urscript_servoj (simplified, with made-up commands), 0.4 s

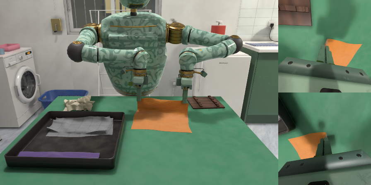R joints 91 4 -97 106 109 -105 50, 366 48 69, 6 -2 -100, -100 5 -6, 2. L joints 82 68 -88 131 102 -98 2, 383 273 69, 7 0 -100, 100 -6 7, 2. Torso joints 281. Base. Camera 1358 122 479, -93 -7 -36, -7 100 -1
right: servoj([1.5826, 0.0649, -1.6947, 1.8476, 1.9059, -1.8403, 0.8698])
right: rq_move(251)
left: servoj([1.4360, 1.1810, -1.5417, 2.2948, 1.7732, -1.7109, 0.0298])
left: rq_move(250)
set_torso([0.281])
set_base([0.000, 0.000, 0.0000])

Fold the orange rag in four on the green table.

right: servoj([1.6128, 0.0782, -1.6392, 1.7326, 1.9960, -1.8589, 0.7376])
right: rq_move(255)
left: servoj([1.5095, 1.1007, -1.5186, 2.1495, 1.9314, -1.7903, -0.0144])
left: rq_move(255)
